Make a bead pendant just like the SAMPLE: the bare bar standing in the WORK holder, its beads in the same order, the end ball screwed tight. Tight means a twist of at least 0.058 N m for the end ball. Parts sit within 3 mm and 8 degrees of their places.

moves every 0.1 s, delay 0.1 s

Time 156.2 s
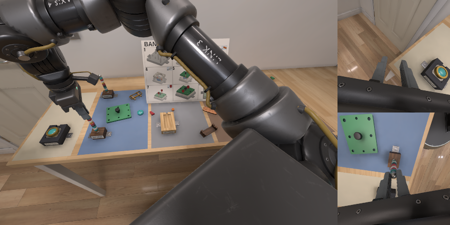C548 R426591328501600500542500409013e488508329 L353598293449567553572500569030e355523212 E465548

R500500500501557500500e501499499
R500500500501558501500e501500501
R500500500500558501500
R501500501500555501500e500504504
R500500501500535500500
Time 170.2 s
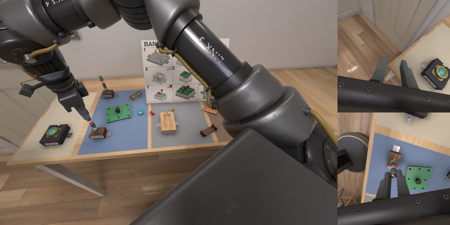C548 R426591328501600500452500588014e488506327 L353598293449567554572500569030e355523212 E465548

R500500500500558501500e500504504
R500500500500559500500e500502501
R500500500500559500500e500500500
R500500500501559500500e500500500
R500500500501558500500e501500500
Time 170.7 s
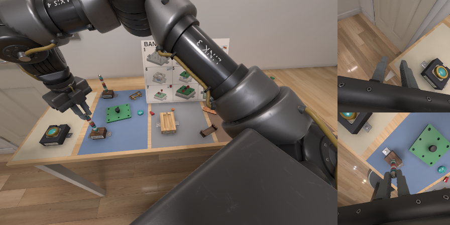C548 R426591328501600500551500586014e487508328 L353598293448567553572500569030e355523212 E465548

R501500500500559500500e501500500
R501500500500557500500e501500500
R500500500500543500500e500500500
R500500500501529500500e500498498
R500500500501521500500
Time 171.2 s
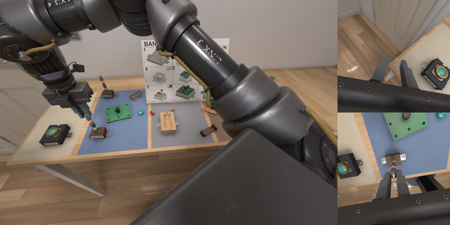C548 R426591328501600500600500507014e488508328 L353598293449567553572500569030e355523212 E465548

R500500500500519500500
R500500500500519500500e500500500
R500500501500520500500e501496498
R501500500500520500500
R500500500500519500500
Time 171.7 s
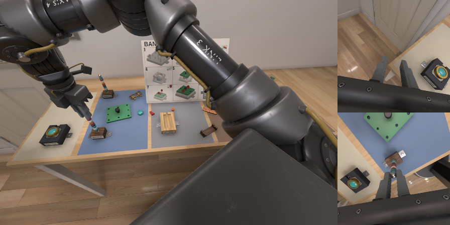C548 R426591328501600500596499471014e487508328 L353598293449567553572500569030e355523212 E465548

R500500500500519500500
R500500500500519500500e501500500
R500500500500520501500e502496499
R500500500500519501500
R500500500500519500500
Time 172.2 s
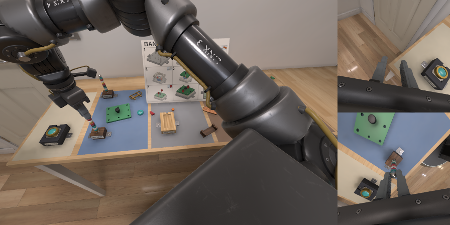C548 R426591328501600500580499440014e487508328 L353598293449567553572500569030e355523212 E465548

R500500500500519500500e500500500
R500500500501519500500
R501500500501519500500e501498500
R500500500500520500500
R500500501500522500500
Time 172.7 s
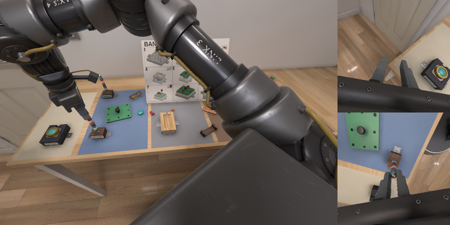C548 R426591328501600501556500417014e487508328 L353598293449567554572500569030e355523212 E465548

R500500501500535500500e501501500
R500500500500549501500e502497499
R500500500501557501500e501499500
R500500500501558500500e500501501
R500500500500559500500
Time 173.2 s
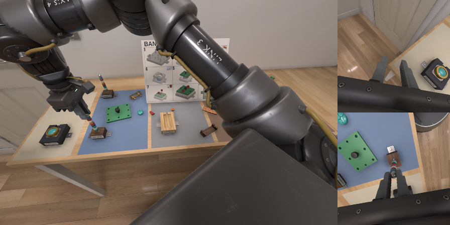C548 R426591328500600501490501401014e488508328 L353598293449567554572500569030e355523212 E465548

R500500500500555500500e500505503
R500500500500536501500
R501500500
hold
hold
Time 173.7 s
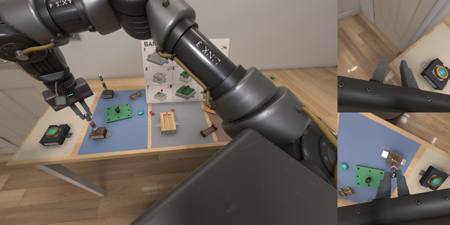C548 R426591328500600500426500433014e488510330 L353598293449567553572500569030e355523212 E465548

hold
R500500500500500499510
R500500500500500500508
R500500500500500500500
hold
